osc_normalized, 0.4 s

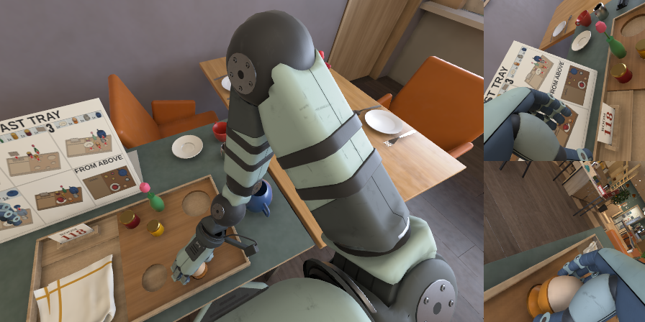R 248 26 50, 1 11 -99, -27 96 11, 51, tips 13 5 104, 18 68 106, 3 69 105, -11 63 102. L 434 332 201, 1 -1 -100, -77 64 -1, 46, tips 13 -10 104, 18 -68 106, 4 -69 105, -11 -69 102. Base. Head -26 53. Camera 120 -30 603, 54 -27 -80, -44 -90 0

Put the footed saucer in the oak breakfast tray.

[0.000, 0.000, 0.000, 0.000, 0.000, 0.000, -0.55, -0.001, -0.010, 0.001, 0.000, 0.013, 0.000, 0.006, 0.026, 0.000, 0.000, 0.048, 0.001, 0.000, 0.000, 0.000, 0.000, 0.000, 0.000, -0.14, 0.000, 0.000, 0.000, 0.000, 0.000, 0.000, 0.000, 0.000, 0.000, 0.000, 0.000, 0.000, 0.000, 0.000, 0.000, 0.000, 0.000]
